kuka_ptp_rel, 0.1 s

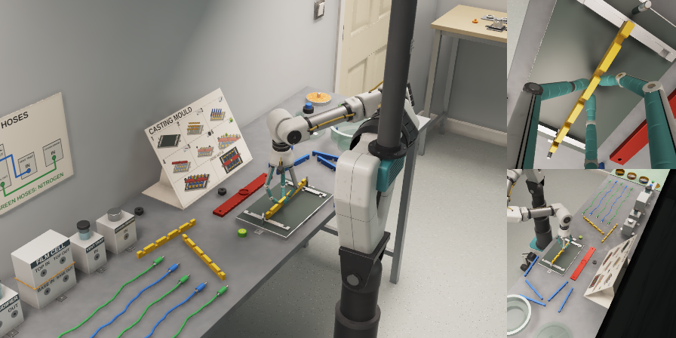R joints 51 75 -72 125 70 -82 56, 418 -379 51, -2 -4 -100, 99 -11 -2, 17, tips 0 -9 200, 15 8 200, -16 8 199. Torso joints 502. Base. Camera -418 1357 1298, 41 -76 -51, -88 -48 0

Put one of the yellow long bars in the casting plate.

PTP_REL {A1 -0.11, A2 0.14, A3 0.05, A4 -0.14, A5 0.20, A6 0.49, A7 -0.28}
GRIP(2.2)
